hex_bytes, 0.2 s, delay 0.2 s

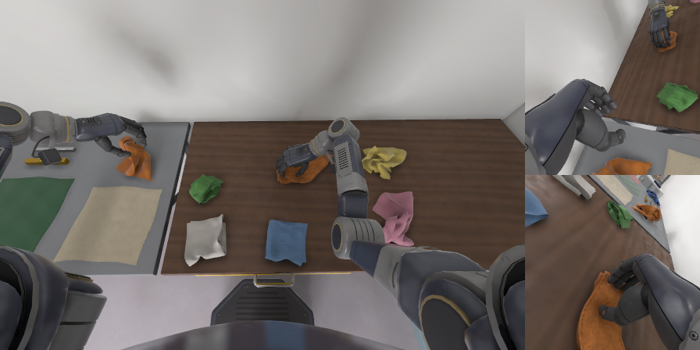R 103 651 421, -10 100 0, -100 -10 -2, 39, tips 15 20 125, 22 74 125, 4 74 126, -13 74 122, -28 76 109. L -363 470 393, 19 97 15, -75 24 -61, 36, tips 15 -21 124, 21 -72 125, 4 -72 125, -12 -72 122, -28 -74 109. Base. Head 0 57. Camera 1471, 0 84 54, 100 0 0

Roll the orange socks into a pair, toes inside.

800800800800800800B3280285D7FC7FD7CE7F78017B77F98007BF8007FE7C1801800800800800800800A12800800800800800800800800800800800800800800800800800800800800
